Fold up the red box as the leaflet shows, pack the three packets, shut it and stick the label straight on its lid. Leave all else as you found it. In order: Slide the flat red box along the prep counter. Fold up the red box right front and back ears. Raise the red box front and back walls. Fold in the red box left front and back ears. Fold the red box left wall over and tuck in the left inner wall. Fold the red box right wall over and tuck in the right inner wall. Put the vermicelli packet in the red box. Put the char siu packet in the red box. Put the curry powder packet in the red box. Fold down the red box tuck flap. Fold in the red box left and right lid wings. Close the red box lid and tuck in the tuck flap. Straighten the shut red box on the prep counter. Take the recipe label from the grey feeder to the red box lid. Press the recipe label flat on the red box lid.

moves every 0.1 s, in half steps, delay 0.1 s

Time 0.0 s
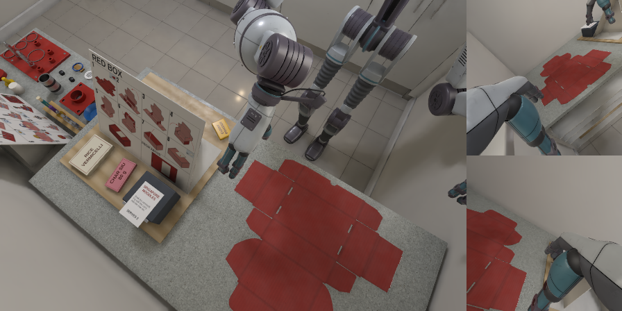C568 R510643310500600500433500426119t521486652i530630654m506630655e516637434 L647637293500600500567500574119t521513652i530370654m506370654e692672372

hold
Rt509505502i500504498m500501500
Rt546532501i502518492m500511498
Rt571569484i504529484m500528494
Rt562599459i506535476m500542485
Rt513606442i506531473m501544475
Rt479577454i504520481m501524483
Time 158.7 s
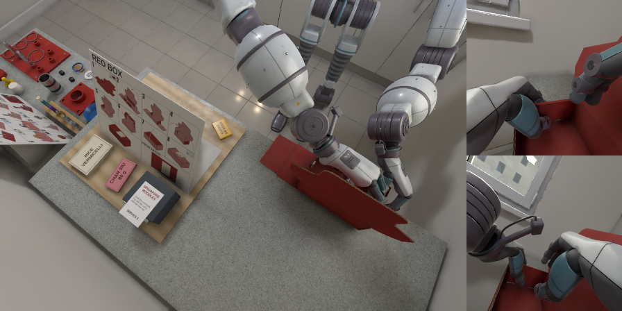C568 R590662287536588469559453435050t521523653i530593654m506593654e495578402 L609684282464579451419500559003t524452651i531429653m507429653e681667409

R527532458496484534500
R522530462496486529500
R517522468497490522500
R510516482498494513500
hold
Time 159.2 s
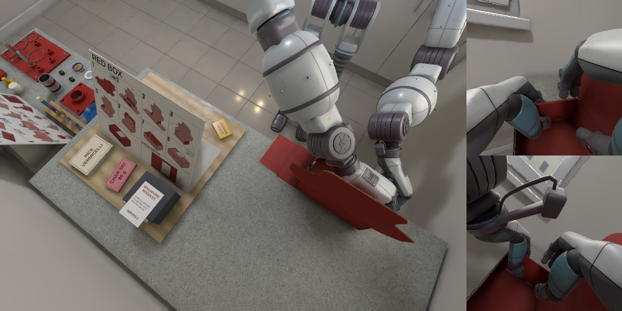C568 R594668280520593469575465444050t521523653i530593654m506593654e512568391 L609684282464579451419500559003t524452651i531429653m507429653e681667409

hold
hold
R499506494
R499512494
R498520496
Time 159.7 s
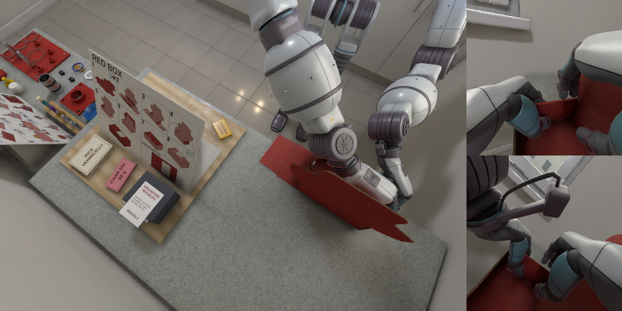C568 R594668280519593469575465444050t521523653i530593654m506593654e512568391 L609684282464579451419500559003t524452651i531429653m507429653e681667409

R500526497
R499528494
R501530496
R500534497
R500540497
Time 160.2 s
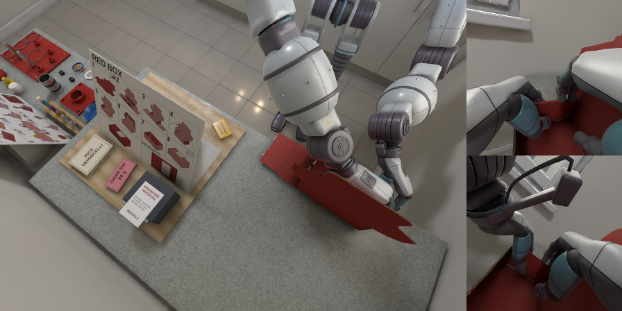C568 R594672280520592468575464444052t521523653i529597654m506593654e512573392 L609684282464579451419500559003t524452651i531429653m507428653e681667409

R501540496i500495500
R501540496i501492500
Ri501488500
Ri501485500
Ri501483500
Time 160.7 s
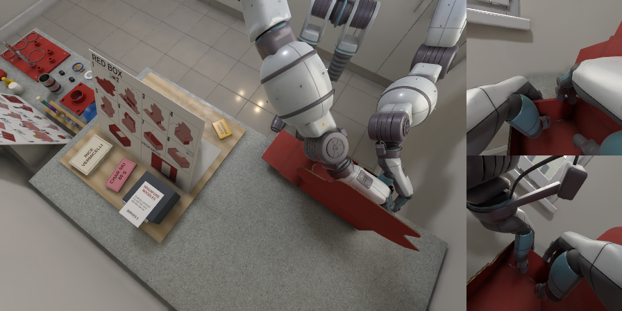C568 R594673280523591467574461445055t521523653i529603654m506593654e511577393 L610684282464579450419500559003t525451651i532428654m507429653e681667409

Ri501481500
R499526494i501479500
R498514496i501478499
R498502496t500494500i501485499m500507500
R500494497t500491500i501492499m500509500
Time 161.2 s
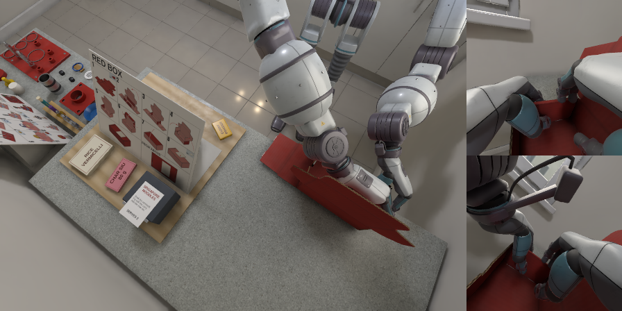C568 R593672280522592467574462445053t521521653i530595655m506594654e510575393 L609684282464579450419500559003t524452651i532429653m507429653e681667409

R502488497510498510500i500495499m500509500e524440483
R501484498519496511500i500497499e551416472
R497486498528496512500i500500499m500501500e575408467
R497490498530496514500i500509500e581424469
R498498499525496510500i499510500
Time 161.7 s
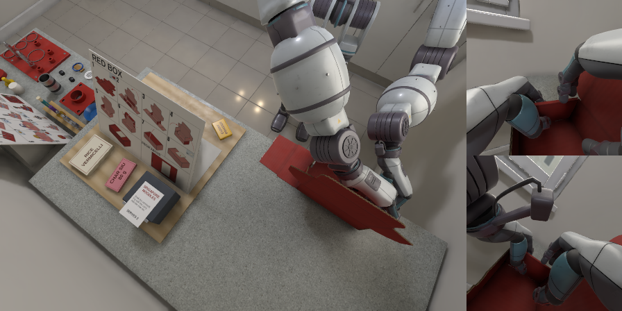C568 R593667281515597483578478442064t521514653i530595654m506602654e522558387 L609684282464579451419500559003t524452651i531429653m507429653e681667409

hold
hold
Ri500501500
hold
hold
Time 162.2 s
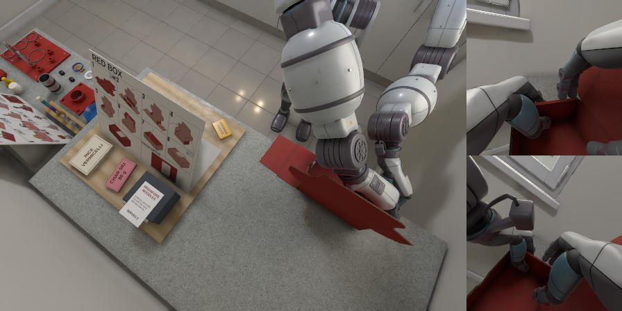C568 R592667282513598488579482441068t521514653i530602654m506602654e526555385 L609684282464579451419500559003t524452651i531429653m507429653e681667409

hold
hold
hold
R500512497
hold
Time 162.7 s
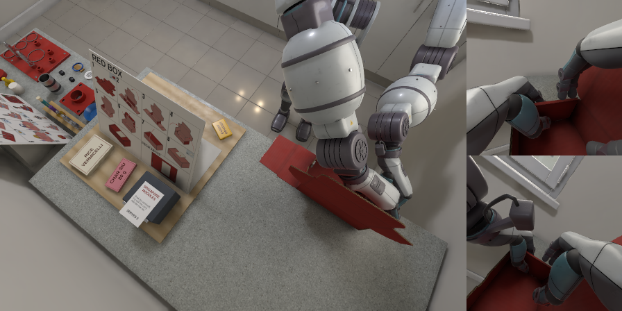C568 R592667282513598488579482441068t521513653i530602654m506602654e526555385 L609684282464579451419500559003t524452651i531429653m507429653e681667409

hold
hold
R501514496
R502522494
R501528496e498528499
R501530496e494530501
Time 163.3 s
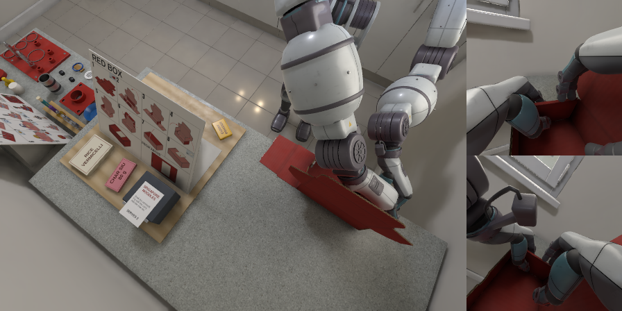C568 R592669281513598488579482441068t521513653i530602654m506602654e526558385 L609684282464579451419500559003t524452651i531429653m507429653e681667409

R500532497e494528501
R500538497e500528500
R500540497e504526498
R501540496i500494501e510520497
R500538497i500490501e515510493
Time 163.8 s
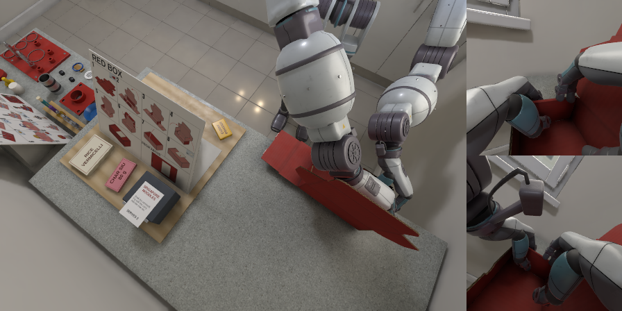C568 R593671281516598486578479442073t521513653i530611654m506602654e523565387 L610684282464579450419500559002t525451651i532427654m507429653e681667409

Ri500486501e519500491
Ri500482501
Ri500480501
R500530497i500478501
R500524497i500476500
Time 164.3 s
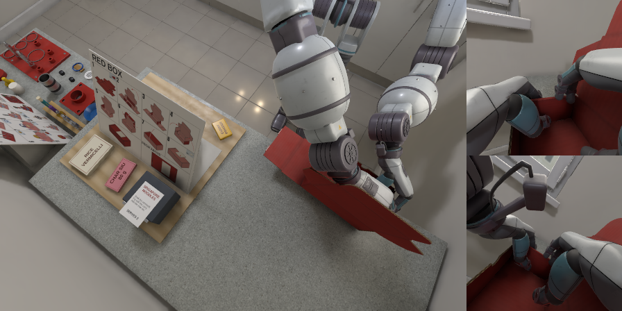C568 R593672281518597486578477442074t521513653i530613654m506602654e521566387 L610684282464579450419500559002t525450651i532427654m507429653e681667409

R498516499i500475500e521478491
R498510499i500475499e519476491
R497508498i500478499e517478493
R500506497i500483499m500501501e517480493
R500502497m500502501e513480495
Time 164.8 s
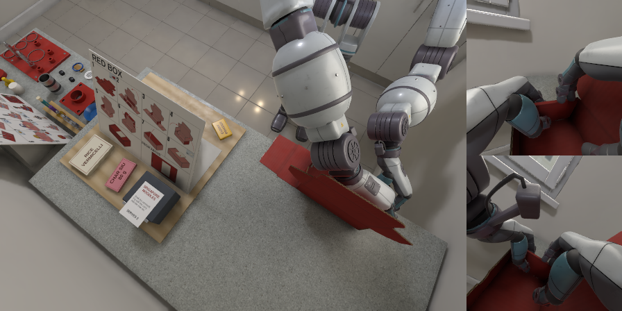C568 R593670281516598487578479441066t521513653i530599655m506601654e521563387 L609684282464579450419501559003t524452651i531429653m507428653e681667409

R497500498i500488498e508484499
R498494496i500506500e506488499
Ri500515501e504490501
Ri500515501
R502510497
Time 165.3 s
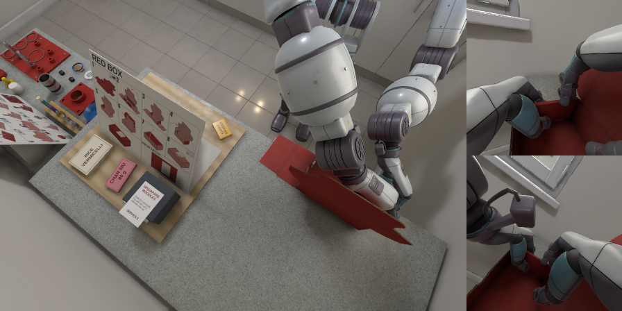C568 R592667282513598488579482441065t521514653i530596655m506603655e521561387 L609684282464579451419500559003t524452651i531429653m507429653e681667409

hold
hold
R501516496
R503522495
R503526495 L501526496
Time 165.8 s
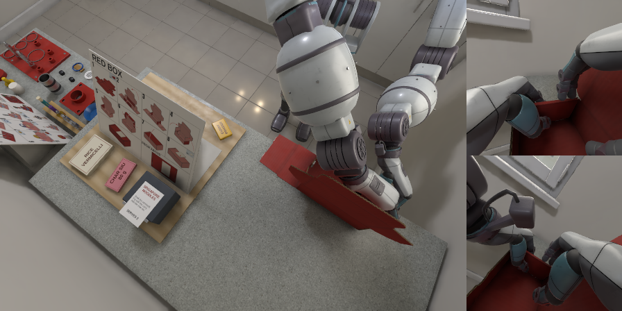C568 R592668281513598488579483441068t521514653i530602655m506603655e522562387 L609684282464579451419500559003t524452651i531429653m507429653e681667409

R501522496 L501522496t501477490i498515494m500507497
R500518497 Lt500492497i499505498m500503499
Lt500501500i501500500m500500499
Li501499500m500499500
hold
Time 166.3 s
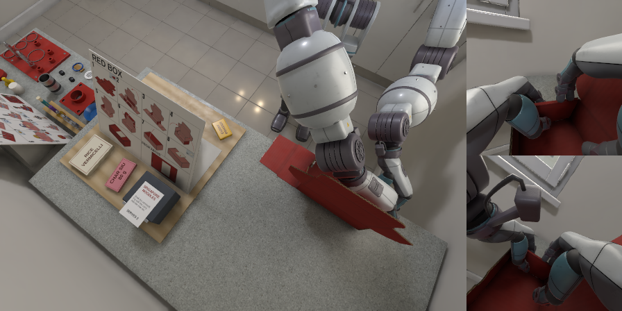C568 R593670281514598487579482442068t521514653i530602655m506602654e522563387 L609684282464579451419500559006t524455652i532428653m507429652e681667409

Lt500499500i500499500m500497502
Lt500501500i500497500m500495502
Lt500506500i499494501m500490503
Rm499501502 Lt499509501i499494501m499488504
Lt498507501i499496501m498486505
Lm498484506
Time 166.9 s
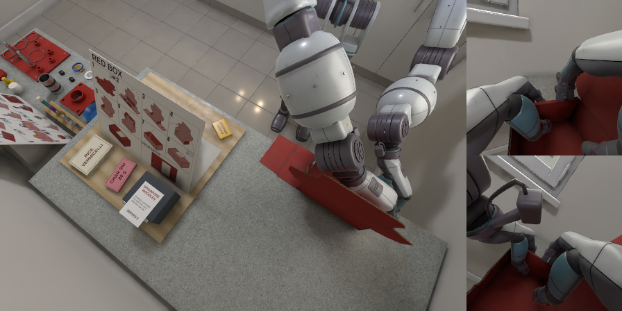C568 R593670281514598487579481442068t521514653i530602655m506602654e522563387 L609685281464580451419500559017t523462653i531422654m507427651e681667409

Li499498500m498483506
Lm498483506
Lm498482506
Lm498481507
R500514497 Lm498480507
R500506497 L505512496m497479507
R501492496 L505506496m497478507e508498496
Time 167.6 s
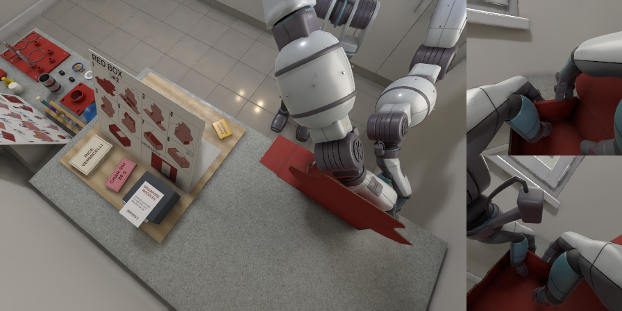C568 R593670281514598487579481442068t521513653i530602655m506603655e522563387 L608684282464580451419500559023t522464653i530420654m506423652e681667409

R501476496 L506502495
R502462497m500500499 L505500496m498484505
R501472498 Lm499488504
Lm500495502
Lm501501500
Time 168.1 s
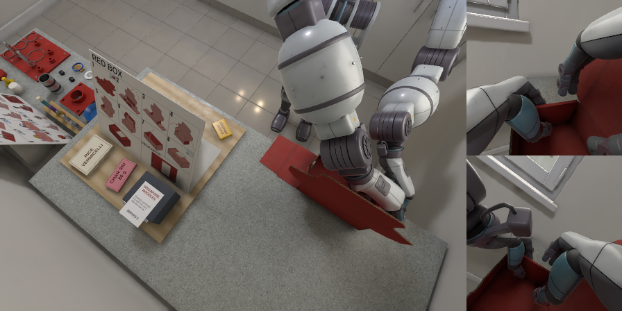C568 R593663281513598488579482441068t521513653i530602655m505603655e522556387 L609682281464580451419500559032t521464653i530420654m504404659e682666408

Lm501504499
Lm501507498
L500508500m501509498
R499504504 Lm500509498
R500502507 Lm500508498
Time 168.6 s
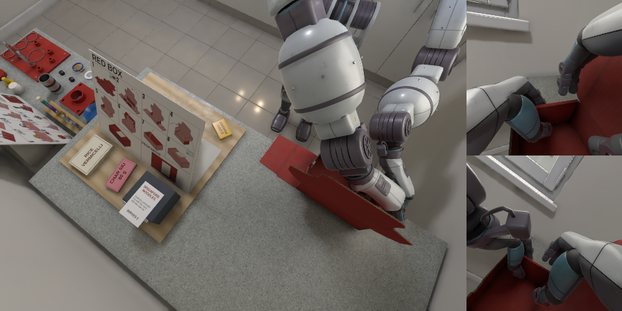C568 R593663280513598488579483441068t521513653i530602655m505603655e521556387 L609683281464580452419500559028t521464653i530420654m506412657e682666408

R499502504
Lm500503499
hold
hold
R485498518490494490500t500503500i500498500m500497500
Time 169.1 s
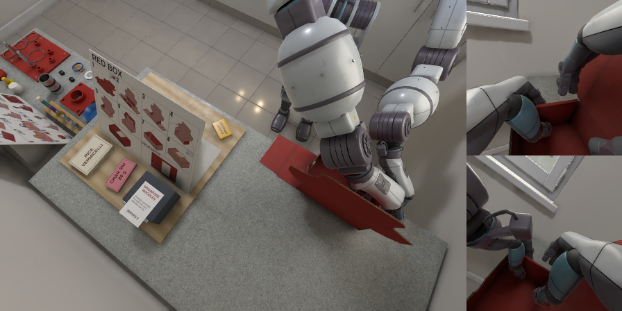C568 R593663281513598488579483441068t521513653i530602655m505603655e521556387 L609683281464580452419499559025t521464653i530420654m505419655e682666408

R467492536479488481500t500505500i500495500m500495500
R451490546473486476500t500505500
R452484544470484474500t500505500i500495500m500495500
R456486542470484474500i500498500m500498500
R458490542472484473500t501514499i500491499m501495499
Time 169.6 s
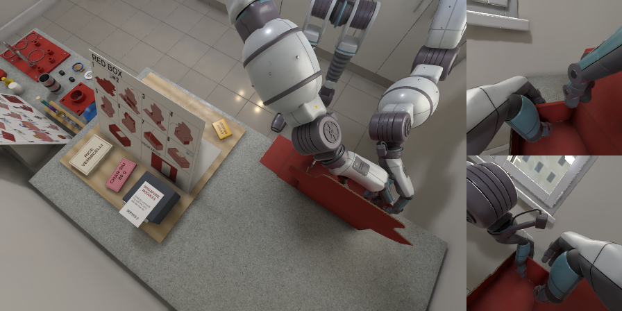C568 R585659290531591471580459456057t522519653i530596655m505597655e492576404 L609683281464580452419499559025t521464653i530420654m505419655e682666408

R458490542472484473500t500501500i500499500m500499500
R456490545471484475500i500501500
R454492555468490480500
R455496564466498486500 L499498502
R463504574467510494500 L500482503
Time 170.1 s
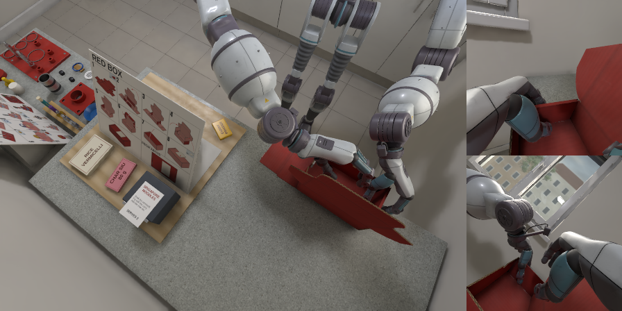C568 R575655301551573454574436480053t522521653i530595655m505595655e478602427 L609683281464580452419499559025t521464653i530420654m505419655e682666408

R473510576470520504500 L504464505
R480512577473528510500 L505444506
R485512573476530513500 L504434505501502498500e505488479
R487516571478530514500 L497430508501508498500e511484474
R483516569478530514500 L489436509501514498500e517484475
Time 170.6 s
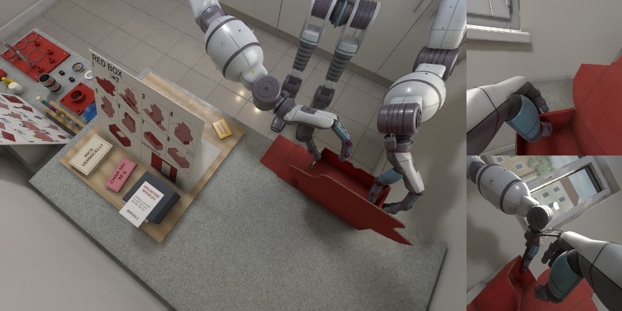C568 R568657319534561428574436480053t522521653i530595655m505595655e469619456 L610670282464580452420500560025t521464653i530420654m505419655e683664404

R484518567479528512500 L479458512501524496500e523486482
R487514564479528512500 L472478512502532494500
R485516563480528518500 L466490510502538494500
R485520563484526523500e526554592 L464494509502540494500
R485520556491520530500 L463496511501540496500
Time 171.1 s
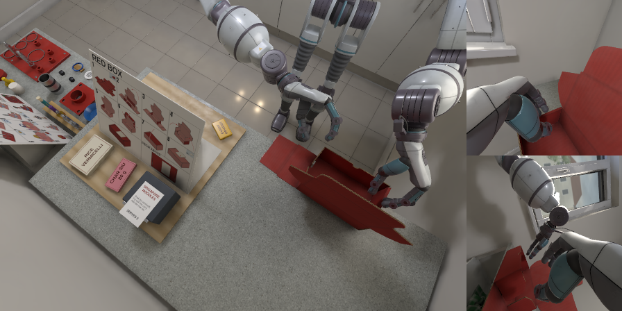C568 R563660336505550413577443472053t522521653i530595655m505595655e474638484 L603662286457582464438502579025t521464653i530420654m505419655e690660399

R486520544500512534500 L462496512501540496500
R487522532506506536500 L460498511502540494500e533474477
R487524525511502537500 L461498510502540494500e531472473
R488524524515502538500 L460498511501540496500e527472472
R490522525518502537500 L462498512501540496500
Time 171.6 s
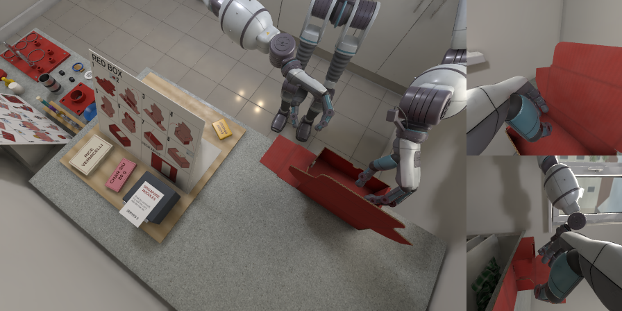C568 R558665346483549415589470465053t522521653i530595655m505595655e464623479 L592661290452586481470504595025t521464653i530420654m505419655e697654393

R487522525518500537500 L466514510501536496500
R487522525515500538500 L473538508502530497500
R488522524515500538500 L481560506501520498500
R491522523516502536500 L493566503
R489520522516502536500 L499564502
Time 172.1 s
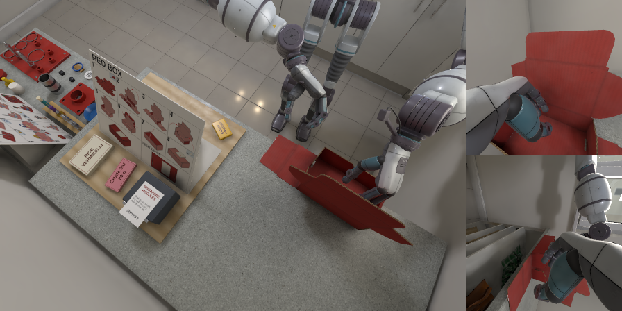C568 R554671353465550421592506463053t522521653i530595655m505595655e459610467 L585669292452588494495504600025t521464653i530420654m505419655e699652392

R490522525516502536500e505472447 L502554501
R489522522515502538500 L500530500
R489524522515502538500
R490528518519498535500
R489534512521496532500
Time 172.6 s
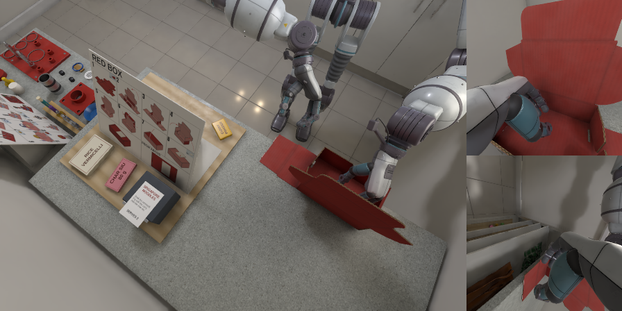C568 R550677360448545428584542465053t522521653i530595655m505595655e462605455 L585678292452587494495504600025t521464653i530420654m505419655e699654394

R488544499527490524500
R490554486531484515500e514466446
R490558476534482507500e513458443
R492558473535482503500e516458443
R495540479524486500500e510470461
